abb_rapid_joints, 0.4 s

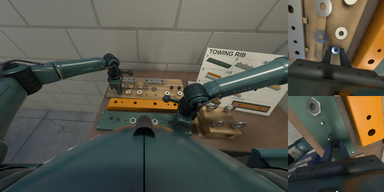R joints 104 43 -127 135 -103 64 19, 294 -163 885, 0 0 -100, 95 -31 0, 25. L joints 80 32 -95 84 -97 79 -41, 509 154 867, -1 -1 -100, -100 6 0, 25. Torso joints 412. Base. Head 0 52. Camera 104 0 1333, 62 0 -79, 0 -100 0
T_ROB_R: MoveAbsJ [103.5,43.2,-127.1,134.9,-102.9,63.8,19.4], vmax, fine, tool0;
T_ROB_R: g_MoveTo 24.8;
T_ROB_L: MoveAbsJ [79.6,32.3,-94.9,84.1,-97.4,78.6,-40.5], vmax, fine, tool0;
T_ROB_L: g_MoveTo 25.1;
Set_torso [411.9];
Set_base [0.0,0.0,0.0];
Set_head [0.1,52.0];

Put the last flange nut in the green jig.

T_ROB_R: MoveAbsJ [101.9,44.2,-125.1,135.2,-103.4,65.6,0.7], vmax, fine, tool0;
T_ROB_R: g_MoveTo 15.7;
T_ROB_L: MoveAbsJ [79.7,32.4,-94.8,84.3,-97.3,78.8,-40.5], vmax, fine, tool0;
T_ROB_L: g_MoveTo 15.7;
Set_torso [410.5];
Set_base [0.2,0.0,0.0];
Set_head [0.2,51.9];
